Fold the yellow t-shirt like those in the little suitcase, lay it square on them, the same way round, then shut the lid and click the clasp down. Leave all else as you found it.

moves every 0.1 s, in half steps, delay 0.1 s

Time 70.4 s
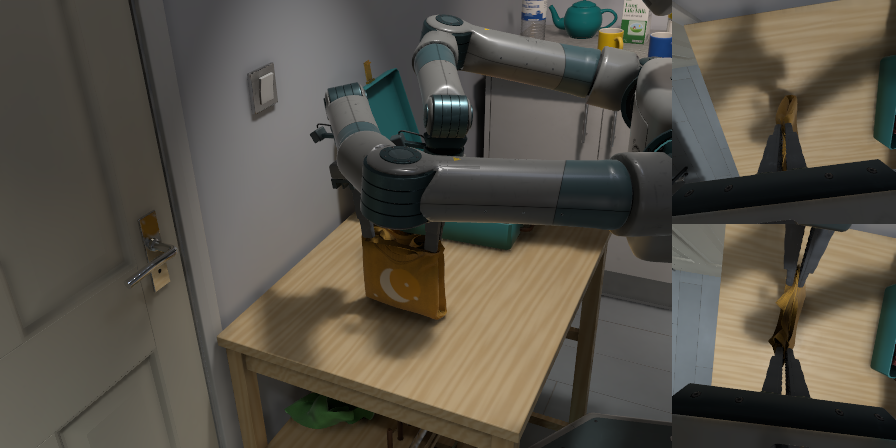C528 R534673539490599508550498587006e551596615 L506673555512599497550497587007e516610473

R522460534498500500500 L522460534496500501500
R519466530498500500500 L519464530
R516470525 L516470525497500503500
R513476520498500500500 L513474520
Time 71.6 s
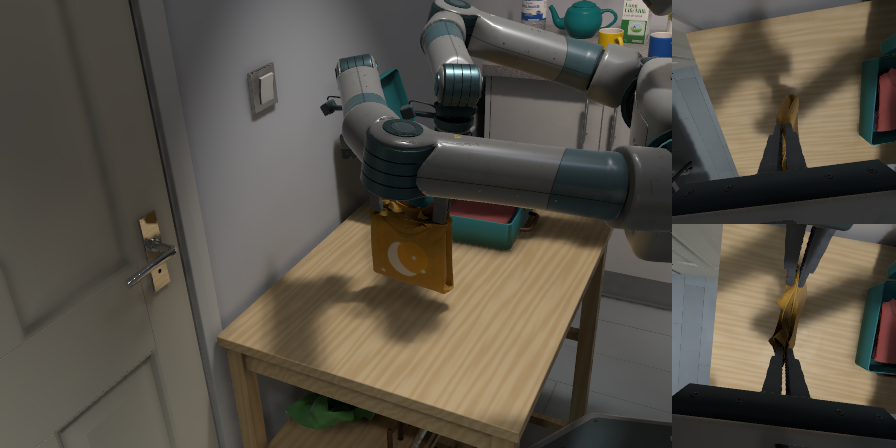C528 R539664546489599506550500587006e556590626 L511664563510599494550500587007e517604483

hold
hold
hold
hold
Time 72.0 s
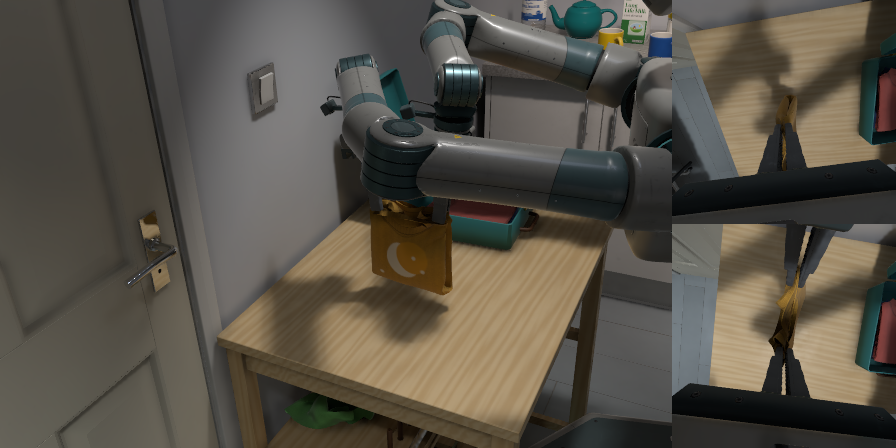C528 R539664546489599506550500587006e556590626 L511664563510599494550500587007e517604483

hold
hold
hold
hold
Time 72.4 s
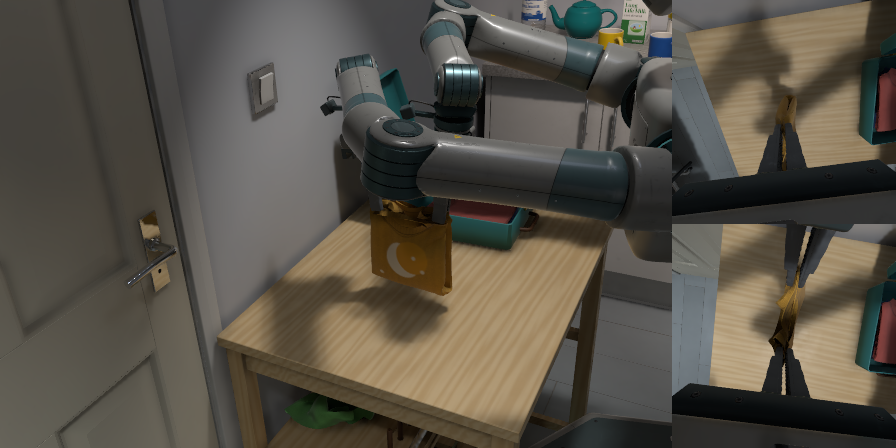C528 R539664546489599506550500587006e556590626 L511664563510599494550500587007e517604483

hold
hold
hold
hold
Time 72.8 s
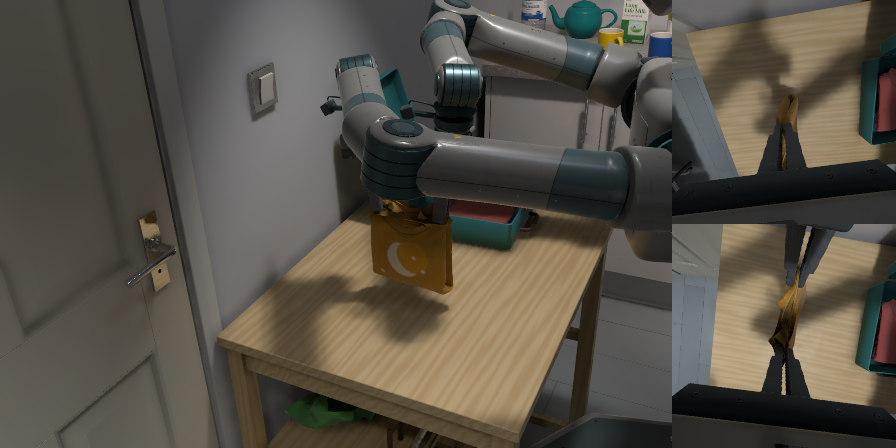C528 R539664546489599506550500587006e556590626 L511664563510599494550500587007e517604483

hold
hold
hold
hold
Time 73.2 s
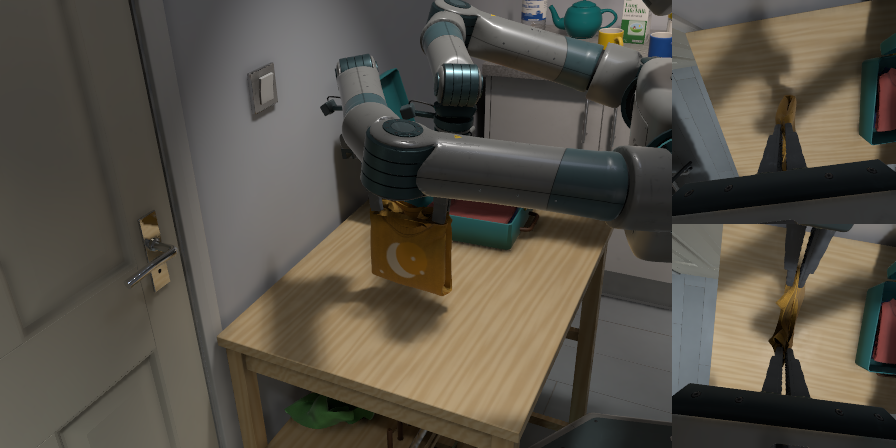C528 R539664546489599506550500587006e556590626 L511664563510599494550500587007e517604483

R504496501
R505496503 L505496503
R506492509500498500500 L505492505500498500500
R507488513 L506488509500496500500
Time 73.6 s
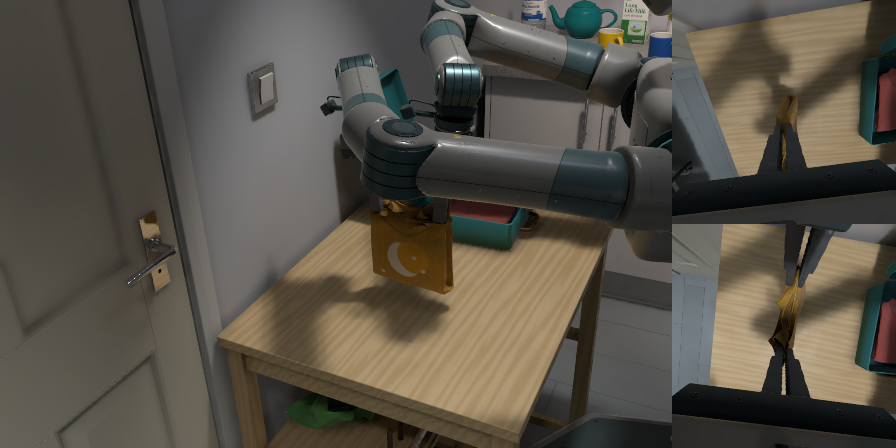C528 R539664547489599506550500587006e556590626 L511664563511599494550500587007e517604483

R510484518498496500500 L507484513500494500500
R514480524500494500500 L510480516498494500500e504482519
R517478529500490500500 L511476520498492500500
R520474534500488500500 L514472524500490500500
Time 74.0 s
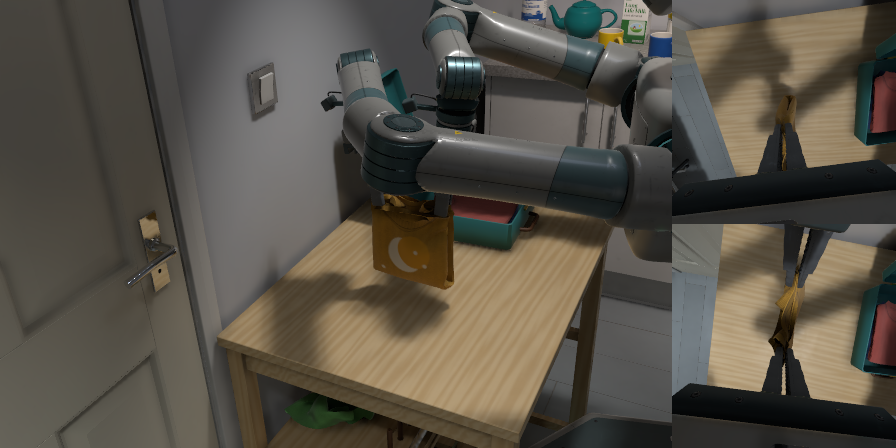C528 R540661550489599505547501588006e558589629 L512661565511599494547500588007e517602485

R521470540500486500500 L516470527500486500500
R525466546500486500500 L517466531500484500500
R526464551500482500500 L518464533500482500500
R529462557500478500500 L520462534500478502500
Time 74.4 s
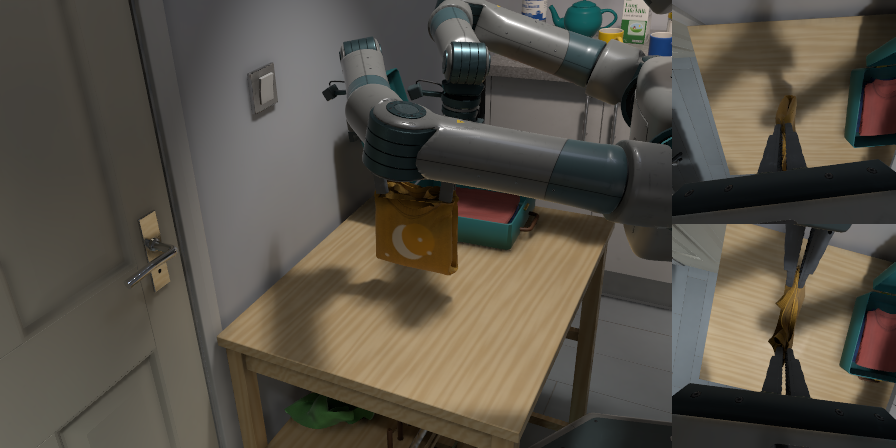C528 R544657556488599504540501591006e561587636 L514657569512599495540500591007e518599489

R533460564500474498500 L525460537500474502500
R536460570502470498500 L527458539500470500500
R540462577502468500500 L530460540500466500500
R541464581502464500500 L530462540500464500500
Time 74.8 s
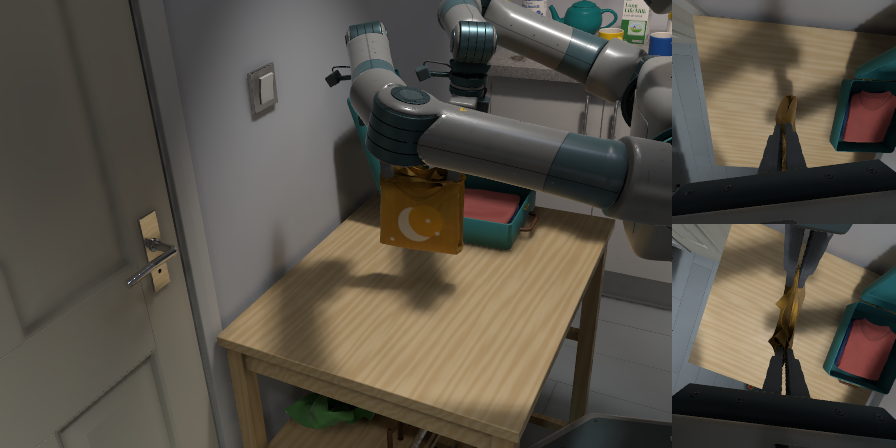C528 R549650567488599502527501596006e568586647 L517651575512599496527500596007e520595494

R541468583500462500500 L534468540500462500500e513476530
R542474585500458498500 L538474539500460500500e513478528
R542480585500458498500 L539480536500456500500e512480524
R542486585502456500500 L542486533500456500500e511482520
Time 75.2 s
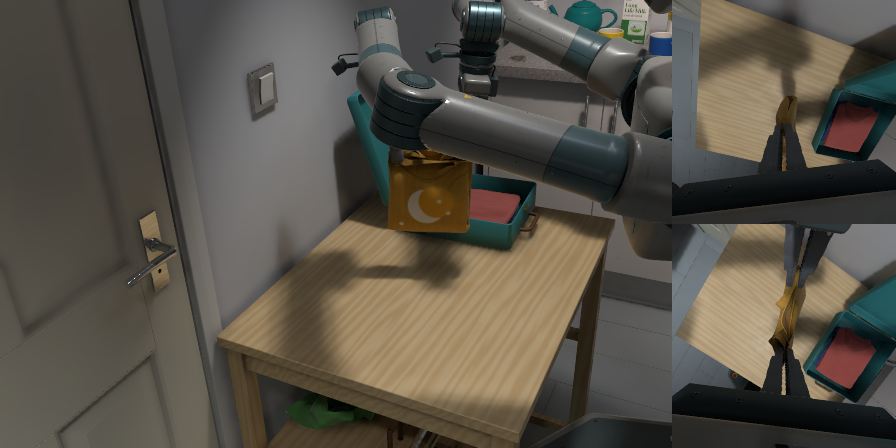C528 R555646580488599499505501600006e579587661 L523646582512599499506501600007e522591499

R541492583502456500500 L544490533500454500500e511484520
R541496583502454500500 L548494532500454500500e510486518
R541498583502454500500 L552496531502454500500e510484516
R541498581502454500500 L556498530502454500500
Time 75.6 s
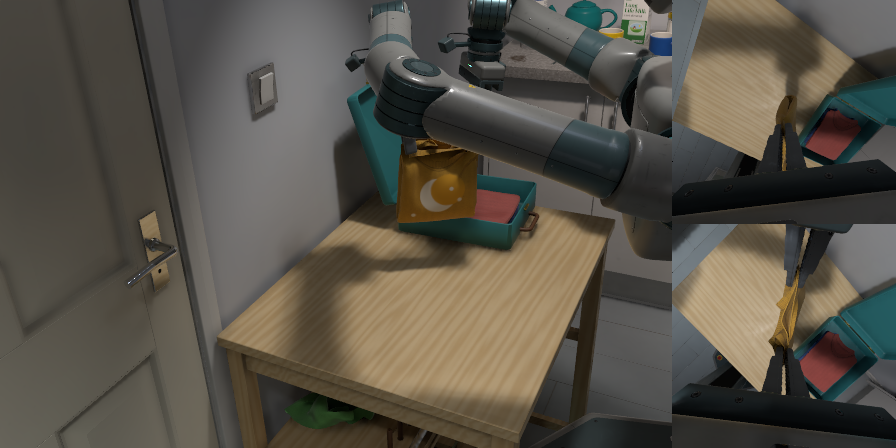C528 R562645594488599497480501598006e591592674 L530644588512599502480501598007e524587502

R541498579502454500500e591536565 L558498530500454500500
R542498577502454500500 L562498529500454500500
R542498577500454500500 L564498528500454500500
R544498574500454500500 L568498530502456500500
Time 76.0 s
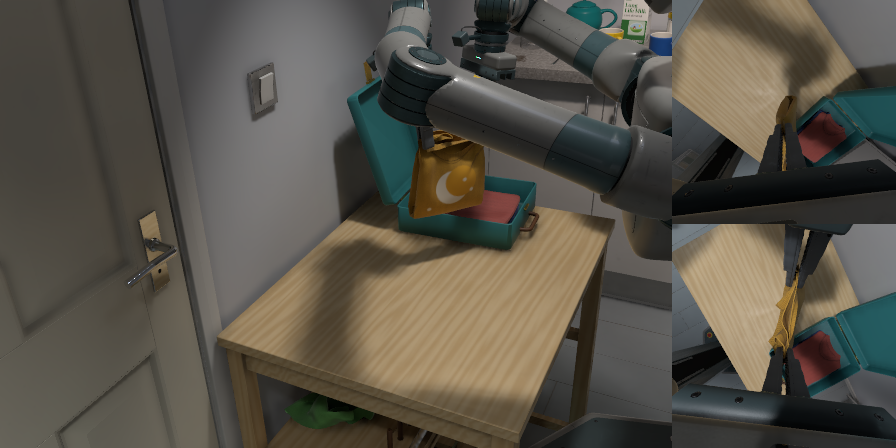C528 R568644608489599494456501590006e606598685 L539645593511599505456500590007e526584505

R543498572500456500500 L571498531502456500500
R545498570502458500500 L571496531502458500500
R544498568502460500500 L573498533500458498500e525472535
R546498565502460500500 L575498532500460498500
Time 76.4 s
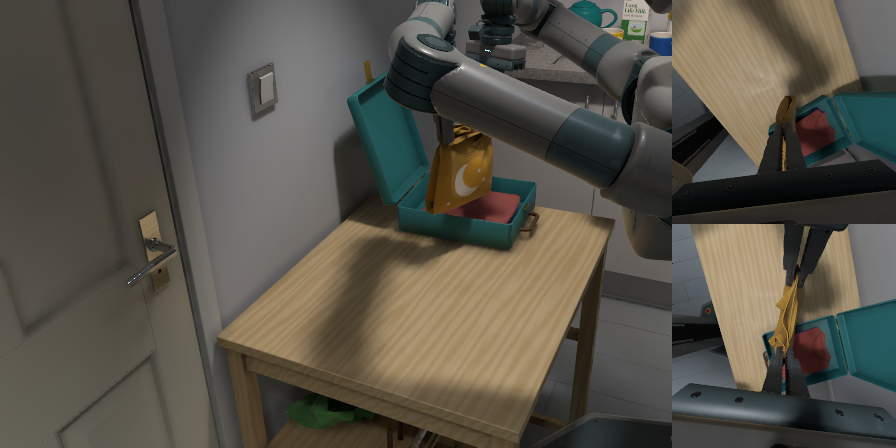C528 R575645620491599491435501576006e622604692 L550644598509599508435500576006e529580509

R547498563502462500500 L577498534500462500500
R547498561502464498500 L579498533500464500500
R548498557502468500500 L577498534502468500500
R547498553502472500500 L575498532502472500500
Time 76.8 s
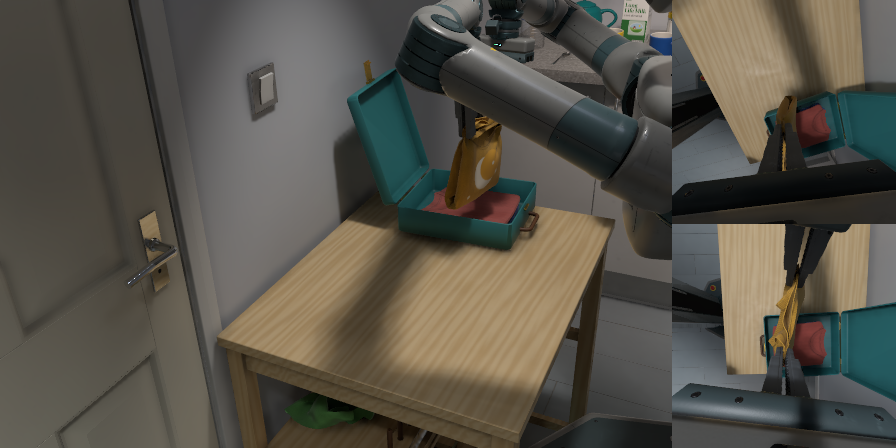C528 R582644630493599490421501561006e636609696 L563645604507599509421500561006e534575515

R546498547502474500500 L569498531502476500500e535480545
R545498543502478500500 L564498530500480500500e537480545
R543498537502484498500 L558498530500484498500e535484543
R541498534500488498500 L551498527500488498500
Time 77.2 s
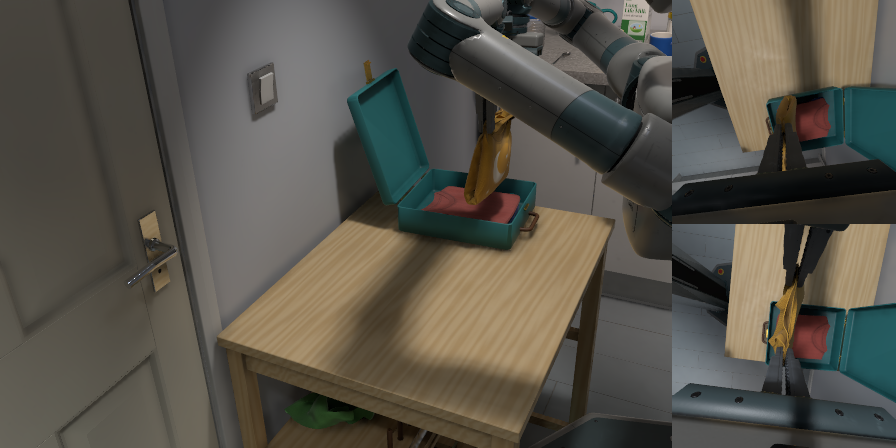C528 R590645638494599489413500550006e648612698 L573645610506599510413500550006e539571522

R537498528 L545498525
R536496525500496500500 L540498522
R531496520 L533498519
R528496516 L528498516
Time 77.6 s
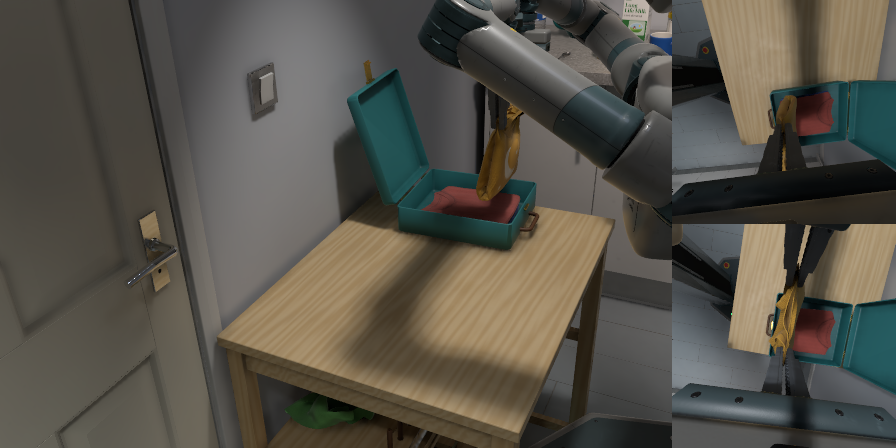C528 R595645643495599489411501546006e658613698 L580645614506599510411501546006e544570528

R523498511 L523498511
R518498508 L518498508
R513498505 L513498505
R511498504 L509498504
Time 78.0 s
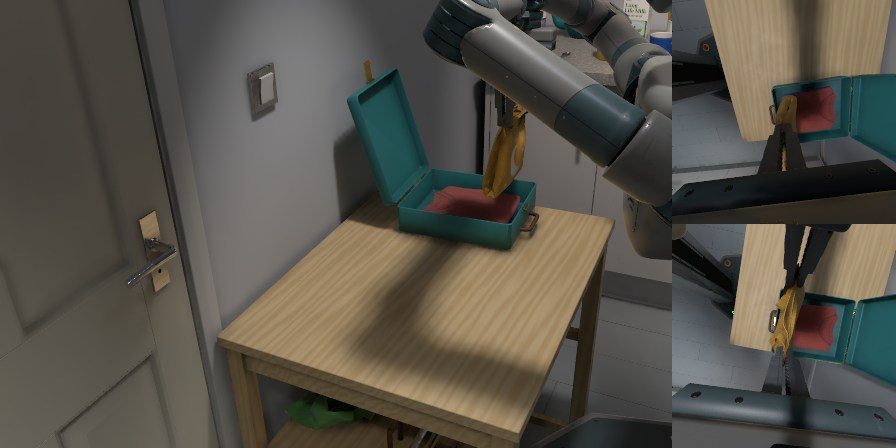C528 R599644646495599489411501546006e663614698 L584645616506599510411501546006e546570531

hold
hold
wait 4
R501498494 L503498493500498502500
hold
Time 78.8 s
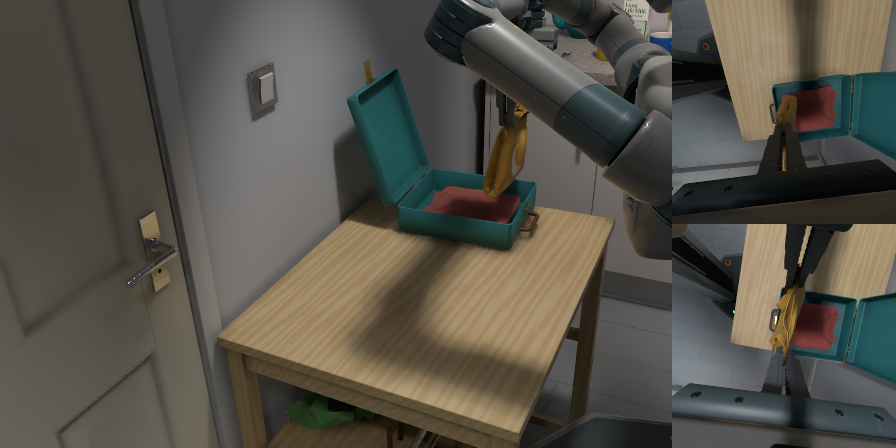C528 R600645646495599489411501546006e665614698 L585645617506599510411501546006e547570532

hold
hold
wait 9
R503498497
R505500497 L503500497
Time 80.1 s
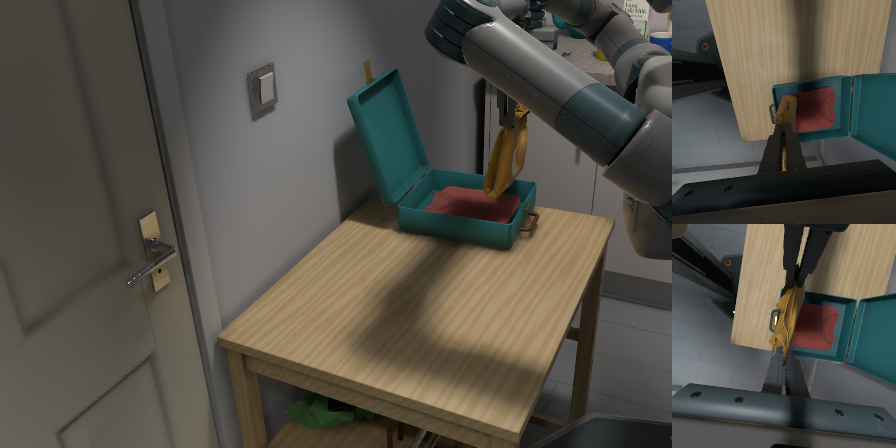C528 R600645646495599489411501546006e664614698 L585645617506599511411500546006e547569532

R507504496 L505506497
R507510496 L509510494
R509514494 L511514493
R511518493 L511518493
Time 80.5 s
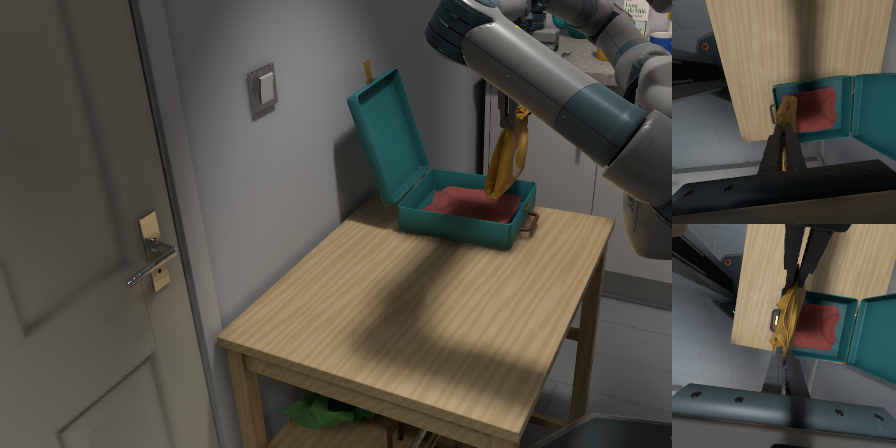C528 R600646646495599489411501546006e665615698 L586646617506599511411500546006e547569532

R513522493 L511524493
R513526493 L510526491
R511528493 L510528491
R508530492 L510530491e497512507
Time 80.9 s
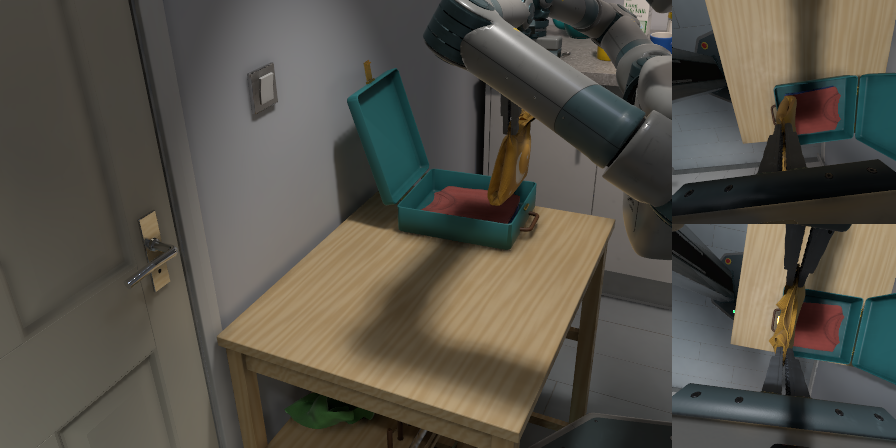C528 R602650645495599489411501546006e668615697 L587650616505599511411500546006e547571533

R507530494 L509532494e497512507
R505530495 L505532497e498514509
R505530497 L503530495e498514509
R503528497 L503528497e497514507
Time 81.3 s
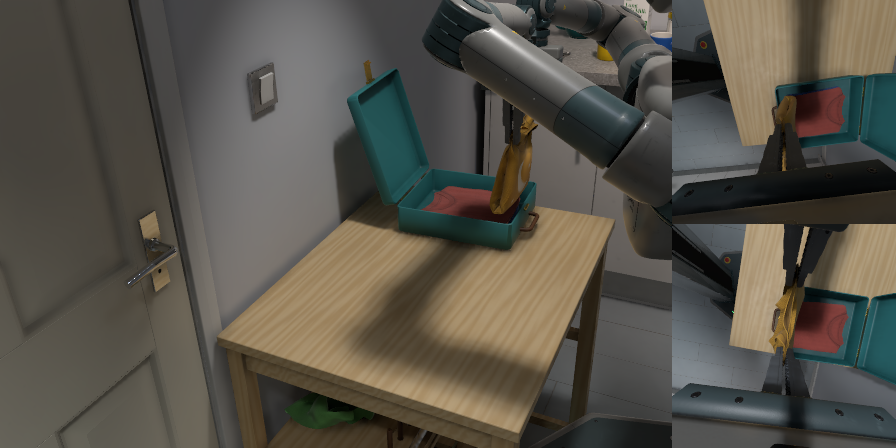C528 R603655644495599489411501546006e671616697 L588655615506599511411500546006e546572533

R500524498 L500526498e495516507
R494522501 L496524501e495518507
R487522505 L487522505e496518509
R479520509 L481520508
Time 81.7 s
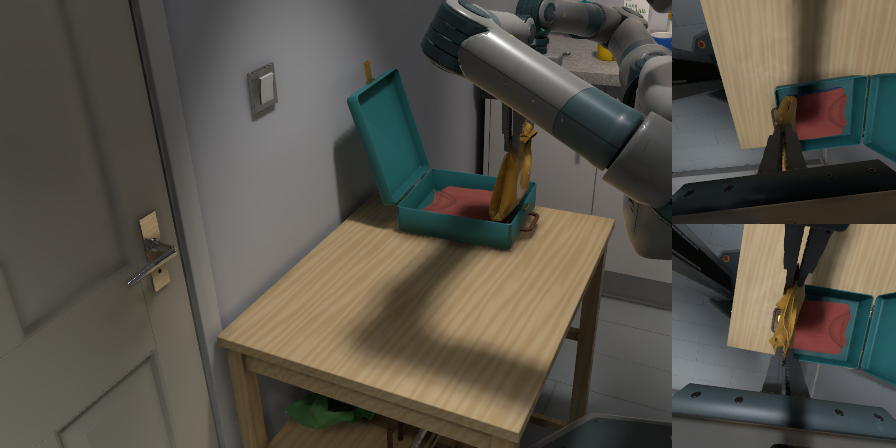C528 R603660645495599489411501546006e673617696 L588660615506599511411500546006e545575534

R476518510 L476518510
R474518512 L472518511
R472520513 L470520513
R470520513 L470520513
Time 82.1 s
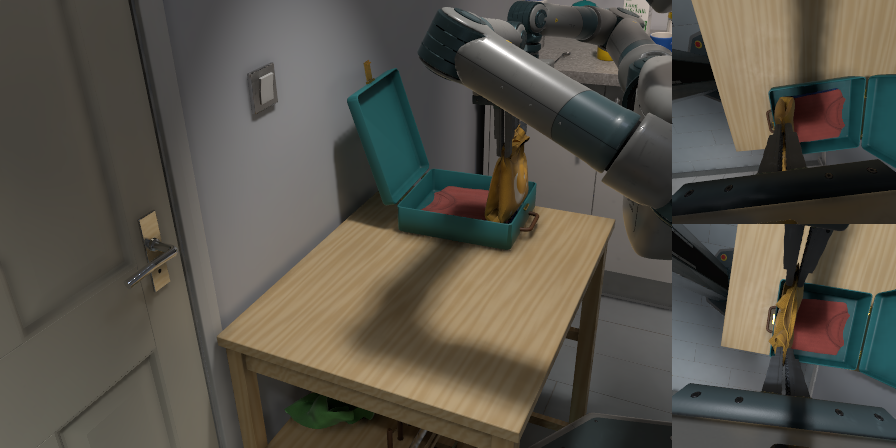C528 R599663647496599489411501546006e671618697 L583663618506599510411500546006e544577535

R468522513 L470522513
R467522516 L467522516
R467522516 L465524516
R465524516 L465524516
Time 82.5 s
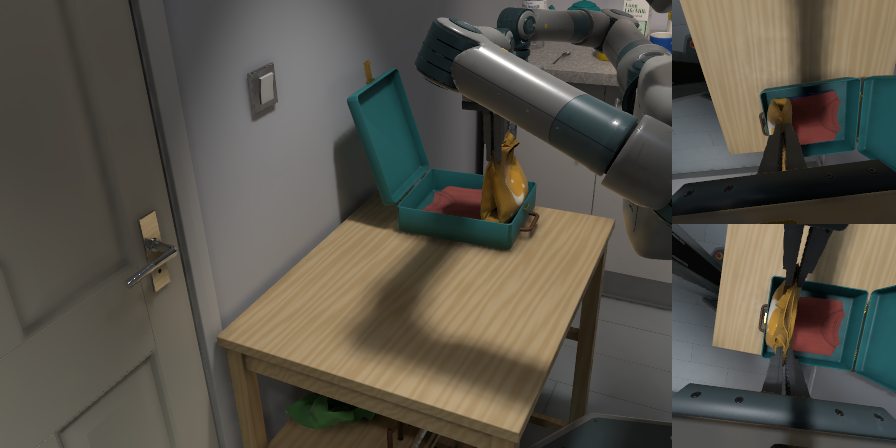C528 R593667650496599489411501546006e669618697 L578667620506599510411500546006e543582536

R465524516 L464524514e496526509
R465524516 L464526514e496526509
R467526516 L464526514e496528511
R466526514 L467526516e496530511
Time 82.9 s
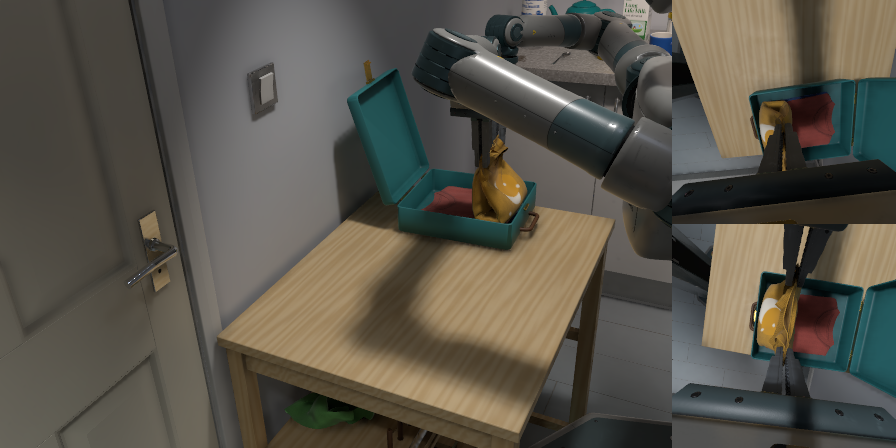C528 R587671653496599489411501546006e665619698 L572672623506599510411500546006e542586537

R466528514 L469528515e496532511
R468528513 L469530515e499530513
R470530513 L468530513
R471530515 L470530513
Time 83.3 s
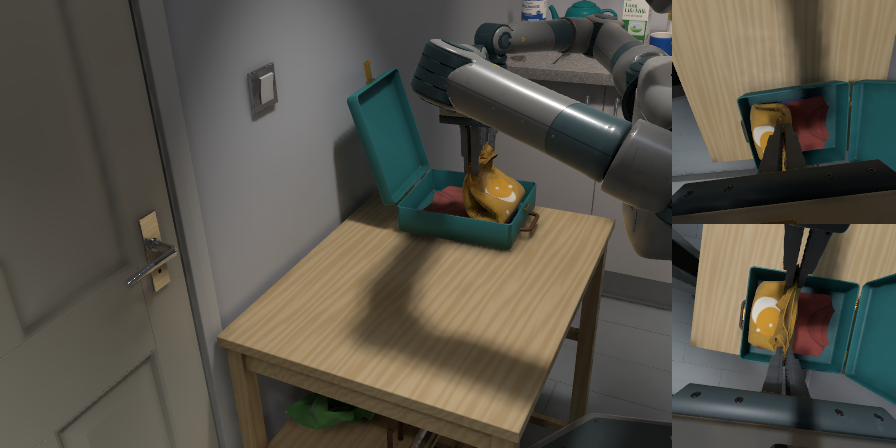C528 R582676655496599489411501546006e661621698 L567676626506599510411500546006e541590538

R471530515 L470530513
R470530513e480502503 L470530513
R470530513 L470532513
R470530513 L472532513
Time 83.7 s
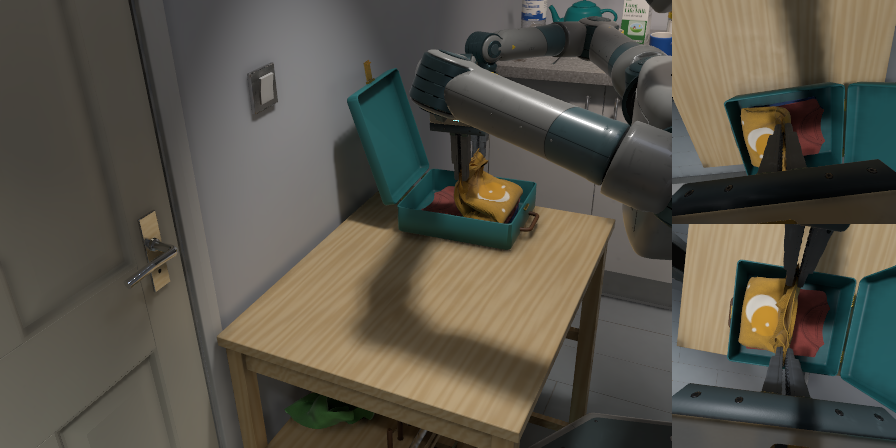C528 R577682658496599488411501546006e658622698 L562682629506599510411500546006e541595540

R472532513 L472532513
R472532513 L472532513
R472534513 L472532513
R472534513 L472534513
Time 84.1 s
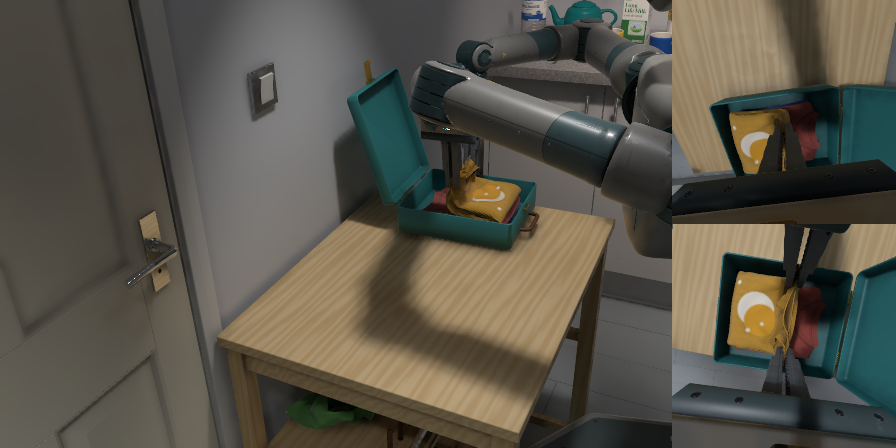C528 R572687660496599489411501546006e654623698 L557687631506599510411501546006e541600542

R474534512 L472534513
R474532512 L474534510
R476532512 L476532510
R477530509 L477530509
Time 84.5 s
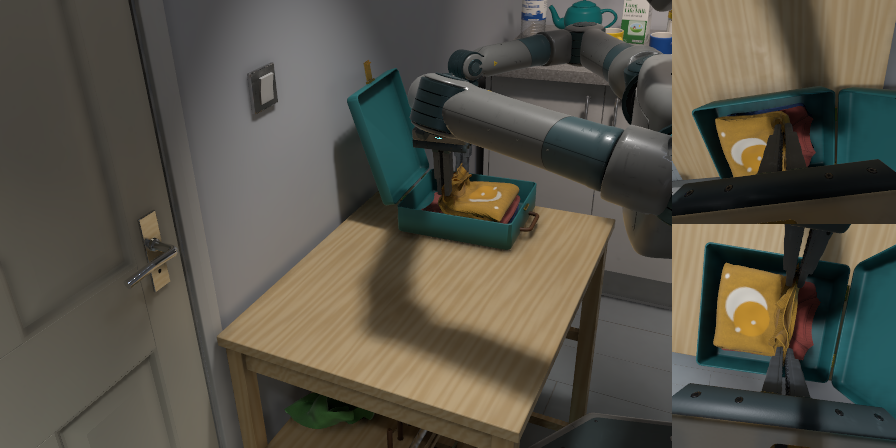C528 R567693663496599489411501546006e651625698 L552693634506599510411501546006e541606544

R481526508 L479528507
R483522506 L483522506e509520512
R487518505e485504499 L487518505
R489514505500500502500 L491514504
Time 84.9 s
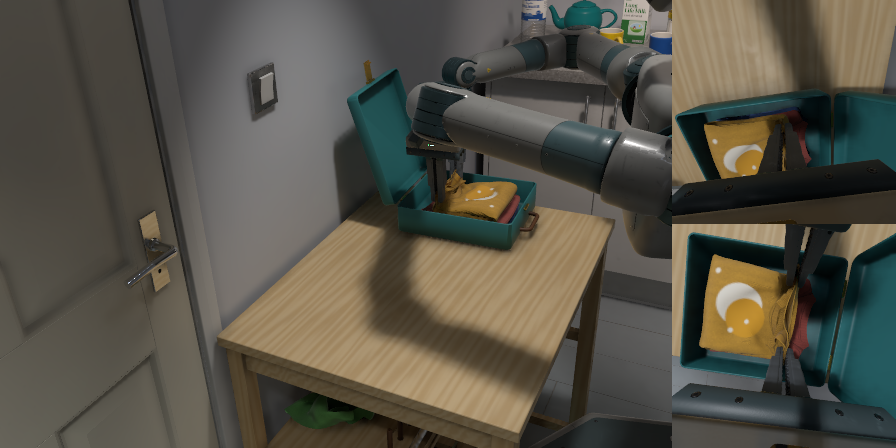C528 R564698664496599489411501546006e648626698 L549698635506599510411501546006e541610545

R493508504 L492508502
R496506501 L496506499
hold
hold
